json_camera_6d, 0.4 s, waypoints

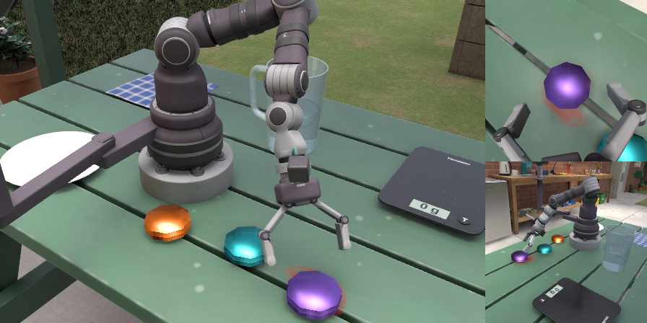R 88 127 659, 17 99 -4, -96 15 -24, 92. Camera 520, 0 -84 -54
{"arm": {"position": [0.088, 0.127, 0.659], "rotation": [0.230, -0.077, -0.970, -0.959, 0.154, -0.240], "gripper": 0.092}}

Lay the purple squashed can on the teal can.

{"arm": {"position": [0.093, 0.168, 0.665], "rotation": [0.231, -0.081, -0.970, -0.958, 0.155, -0.241], "gripper": 0.092}}
